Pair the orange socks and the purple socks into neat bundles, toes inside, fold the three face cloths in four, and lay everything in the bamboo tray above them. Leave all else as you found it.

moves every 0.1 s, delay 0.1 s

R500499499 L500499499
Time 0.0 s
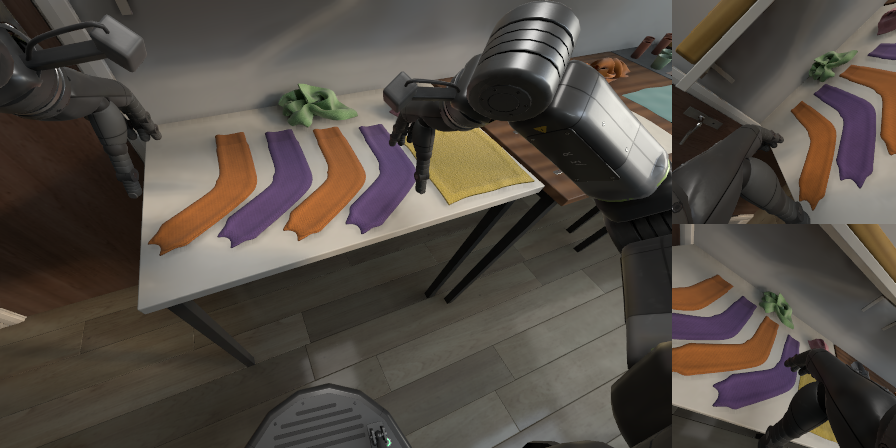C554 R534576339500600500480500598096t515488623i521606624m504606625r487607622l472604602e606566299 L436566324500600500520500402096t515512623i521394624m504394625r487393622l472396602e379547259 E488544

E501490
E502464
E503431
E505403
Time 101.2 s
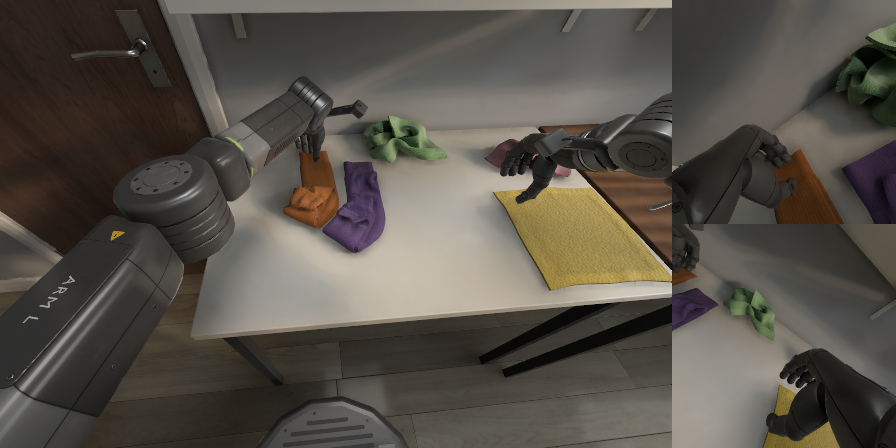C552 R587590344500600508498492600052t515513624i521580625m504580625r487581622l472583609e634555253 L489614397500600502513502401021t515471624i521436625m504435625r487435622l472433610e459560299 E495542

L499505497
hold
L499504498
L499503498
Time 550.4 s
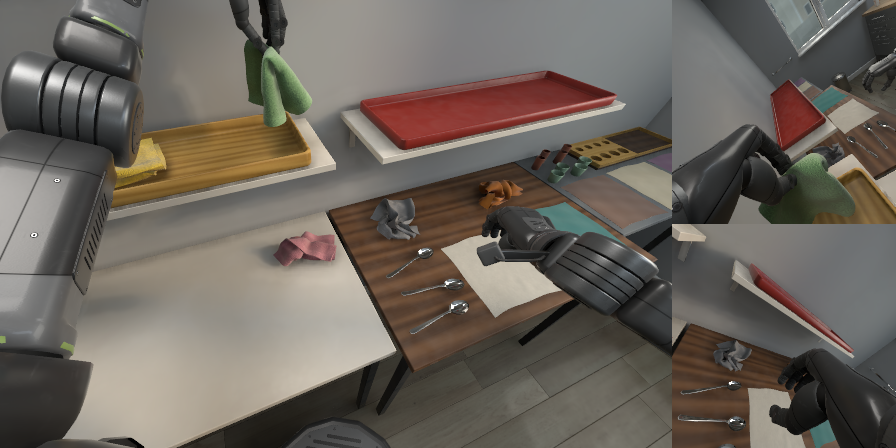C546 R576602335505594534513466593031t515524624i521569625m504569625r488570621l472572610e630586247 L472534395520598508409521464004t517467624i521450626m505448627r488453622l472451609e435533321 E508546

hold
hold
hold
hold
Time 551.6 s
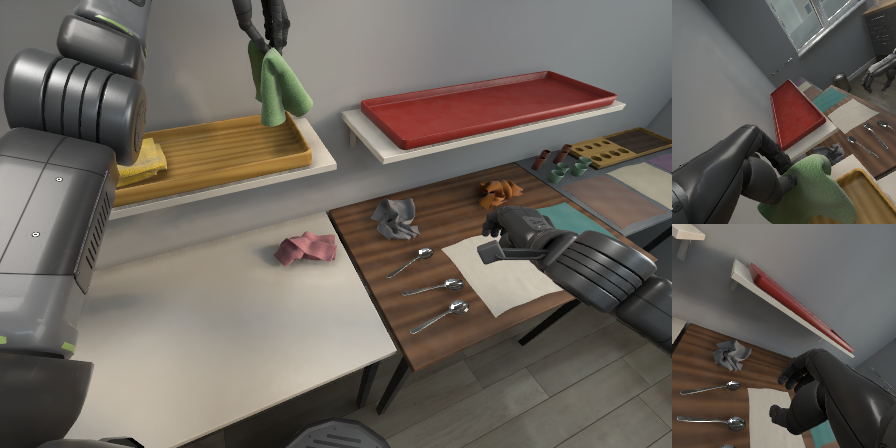C546 R576603335505594534513466593031t515524624i521569625m504569625r488570621l472572610e630586246 L473535395519598508409521464004t517467624i521450626m505448627r488453622l472451609e435532320 E508546

E514489
E539467
E564446
E573438
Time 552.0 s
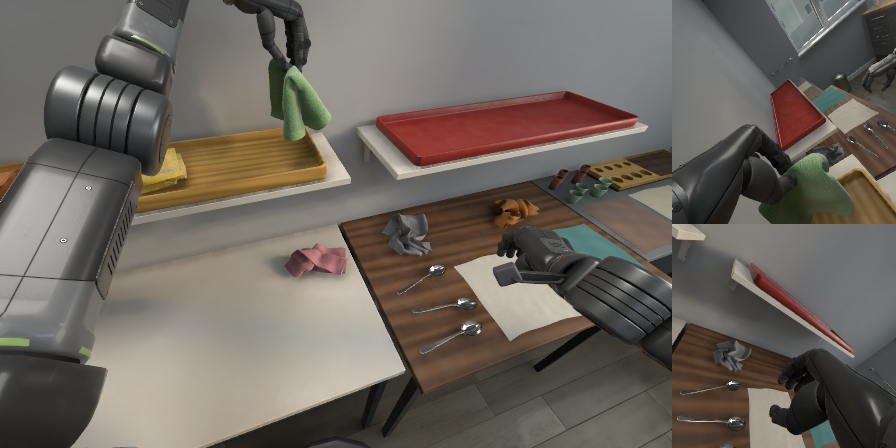C540 R589605324509594533525466591031t515524624i521569625m504569625r488570621l472572610e631588228 L494537396520598505405521476004t517467624i521450626m505448627r488453622l472451609e447535327 E515540

E558451
hold
hold
hold
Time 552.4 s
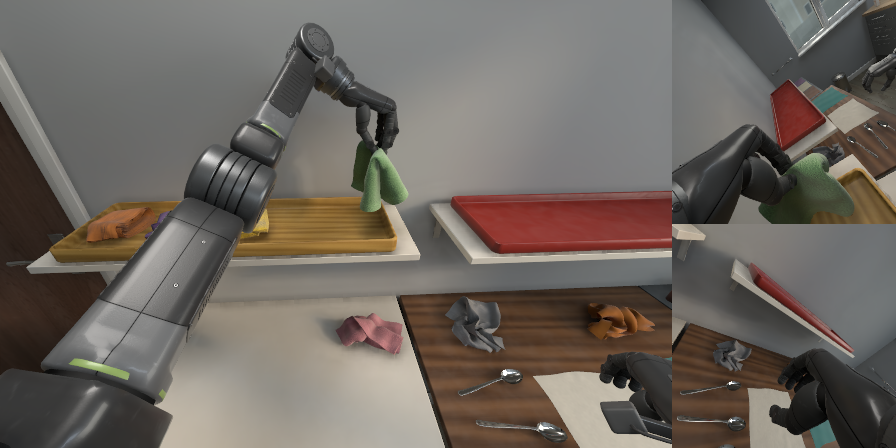C530 R606608303515594530542466584031t515524624i521569625m504569625r488570621l472572610e628591202 L526541393521598501402521495004t517467624i521450626m505448627r488453622l472451609e467538334 E527530

hold
hold
hold
hold
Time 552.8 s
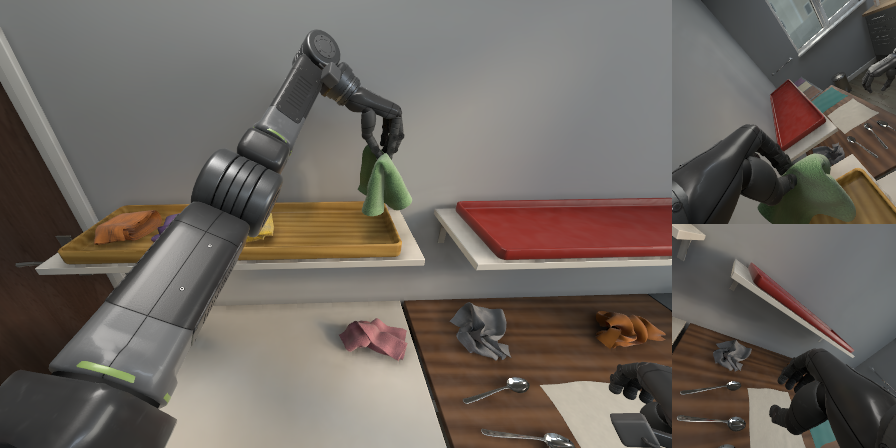C530 R606609303515594530543466584031t515524624i521569625m504569625r488570621l472572610e628592201 L527541393521598501402521495004t517467624i521450626m505448627r488453622l472451609e468538334 E527530

hold
hold
hold
hold
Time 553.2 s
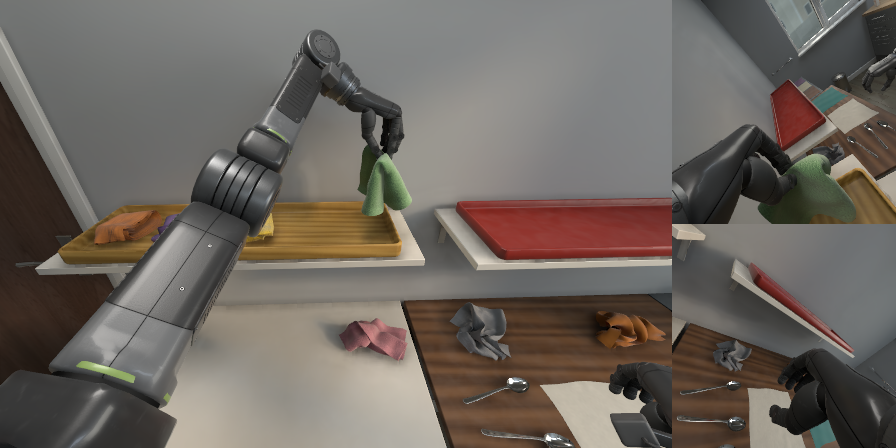C530 R606609303515594530543466584031t515524624i521569625m504569625r488570621l472572610e628592201 L527541393521598501402521495004t517467624i521450626m505448627r488453622l472451609e468538334 E527530

hold
hold
hold
hold
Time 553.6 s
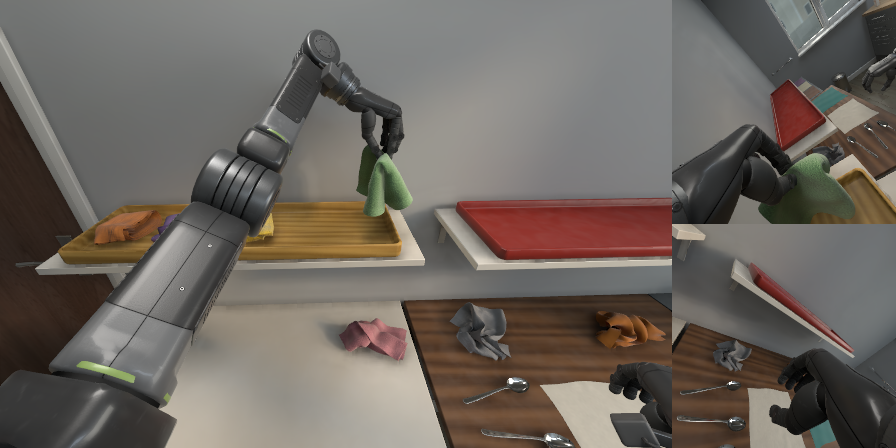C530 R606609303515594530543466584031t515524624i521569625m504569625r488570621l472572610e628592201 L527541393521598501402521495004t517467624i521450626m505448627r488453622l472451609e468538334 E527530

hold
hold
hold
hold
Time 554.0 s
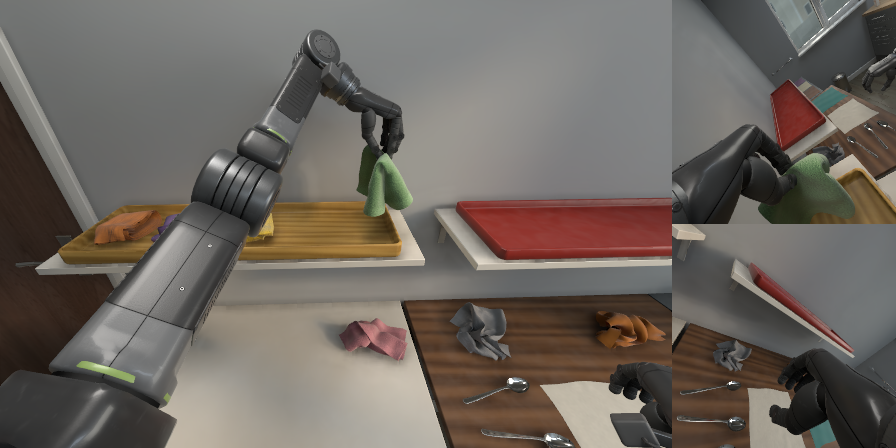C530 R606609303515594530543466584031t515524624i521569625m504569625r488570621l472572610e628592201 L527541393521598501402521495004t517467624i521450626m505448627r488453622l472451609e468538334 E527530

hold
hold
hold
L499504500
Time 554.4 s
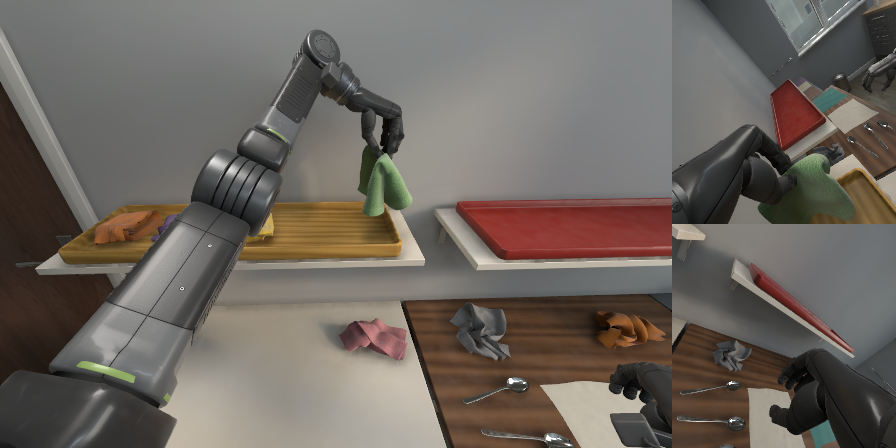C530 R606609303515594530543466584031t515524624i521569625m504569625r488570621l472572610e628592201 L527541393521598501402521495004t517467624i521450626m505448627r488453622l472451609e468538334 E527530

L499509502500501499500
L498514503
L497514503500501498500
L496516503500501497500
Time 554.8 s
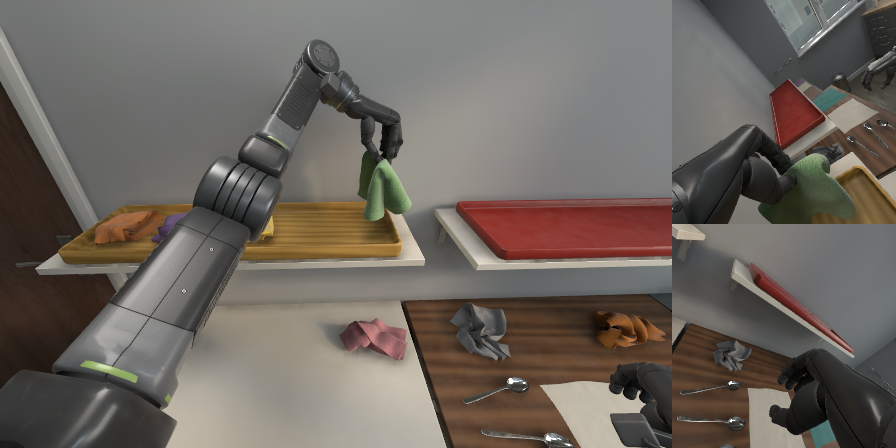C530 R606609303515594530543466584031t515524624i521569625m504569625r488570621l472572610e628592201 L527545394522598501403522496004t517467624i521450626m505448627r488453622l472451609e466543336 E527530

L496516503500501497500
L495517502500501496500
L494517501500501496500
L491518500500501495500
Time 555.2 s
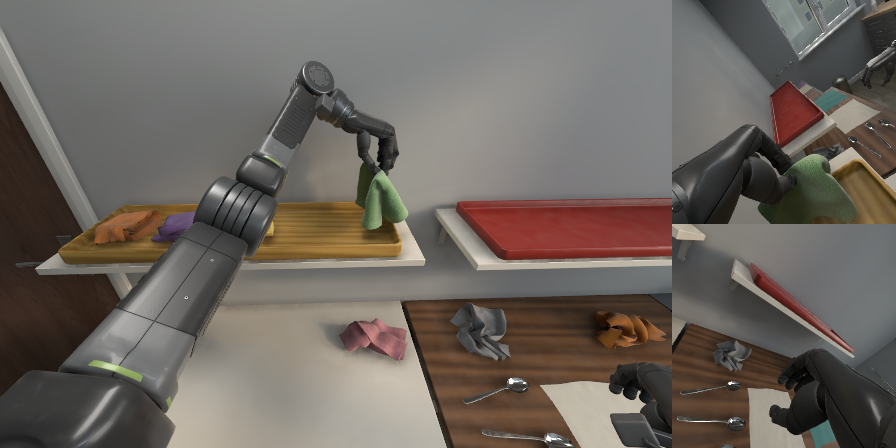C530 R606609303515594530543466584031t515524624i521569625m504569625r488570621l472572610e628592201 L526552396527596501404527497003t517467624i521449626m505448627r488453622l472451609e463551338 E527530

L487517500500501494500
L483516499500501493500
L480514500500501493500
L479512499500501493500
